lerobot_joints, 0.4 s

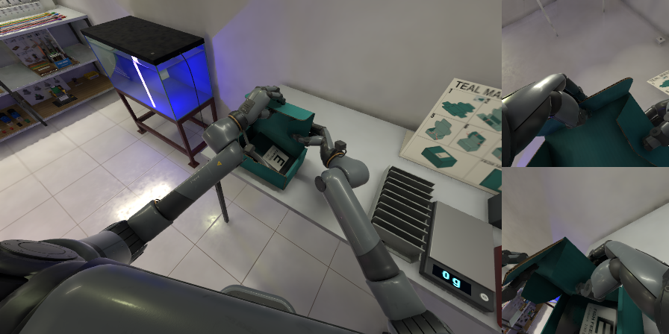R joints 11 18 -27 102 25 -22 81, 639 -25 930, 31 93 -18, 95 -32 -1, 27, tips 17 26 123, 26 69 125, 6 70 124, -15 71 121. L joints 15 26 -28 104 1 0 35, 649 51 1021, 71 -57 -41, -38 19 -91, 0, tips 17 -41 122, 24 -54 123, 6 -55 123, -13 -55 122. Torso joints 631. Base. Camera 121 17 1378, 59 14 -79, 23 -97 0
{"right_j1.pos": 11.0, "right_j2.pos": 18.3, "right_j3.pos": -26.6, "right_j4.pos": 102.1, "right_j5.pos": 24.5, "right_j6.pos": -21.5, "right_j7.pos": 81.5, "right_grip.pos": 28, "right_thumb_x.pos": 17.1, "right_thumb_y.pos": 25.6, "right_thumb_z.pos": 123.3, "right_index_x.pos": 25.5, "right_index_y.pos": 69.0, "right_index_z.pos": 124.6, "right_middle_x.pos": 5.6, "right_middle_y.pos": 69.6, "right_middle_z.pos": 124.3, "right_ring_x.pos": -14.7, "right_ring_y.pos": 70.8, "right_ring_z.pos": 120.7, "left_j1.pos": 15.0, "left_j2.pos": 26.3, "left_j3.pos": -27.6, "left_j4.pos": 103.6, "left_j5.pos": 1.3, "left_j6.pos": -0.4, "left_j7.pos": 34.7, "left_grip.pos": 0, "left_thumb_x.pos": 17.1, "left_thumb_y.pos": -40.6, "left_thumb_z.pos": 121.8, "left_index_x.pos": 24.1, "left_index_y.pos": -54.0, "left_index_z.pos": 123.4, "left_middle_x.pos": 5.6, "left_middle_y.pos": -55.2, "left_middle_z.pos": 122.6, "left_ring_x.pos": -13.3, "left_ring_y.pos": -55.4, "left_ring_z.pos": 121.6, "t1.pos": 631.1, "forward.pos": 0.0, "left.pos": 0.0, "turn_left.pos": 0.0}

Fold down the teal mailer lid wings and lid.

{"right_j1.pos": 13.2, "right_j2.pos": 26.1, "right_j3.pos": -29.3, "right_j4.pos": 103.3, "right_j5.pos": 32.6, "right_j6.pos": -20.3, "right_j7.pos": 80.5, "right_grip.pos": 51, "right_thumb_x.pos": 17.1, "right_thumb_y.pos": 10.6, "right_thumb_z.pos": 123.4, "right_index_x.pos": 26.2, "right_index_y.pos": 75.5, "right_index_z.pos": 124.9, "right_middle_x.pos": 5.6, "right_middle_y.pos": 75.5, "right_middle_z.pos": 124.5, "right_ring_x.pos": -14.9, "right_ring_y.pos": 76.3, "right_ring_z.pos": 120.5, "left_j1.pos": 15.2, "left_j2.pos": 26.2, "left_j3.pos": -28.0, "left_j4.pos": 102.8, "left_j5.pos": 1.5, "left_j6.pos": -0.8, "left_j7.pos": 34.8, "left_grip.pos": 0, "left_thumb_x.pos": 23.7, "left_thumb_y.pos": -70.9, "left_thumb_z.pos": 105.4, "left_index_x.pos": 22.2, "left_index_y.pos": -33.4, "left_index_z.pos": 113.2, "left_middle_x.pos": 5.6, "left_middle_y.pos": -49.1, "left_middle_z.pos": 120.2, "left_ring_x.pos": -13.3, "left_ring_y.pos": -49.2, "left_ring_z.pos": 119.4, "t1.pos": 630.7, "forward.pos": 0.0, "left.pos": 0.0, "turn_left.pos": 0.0}
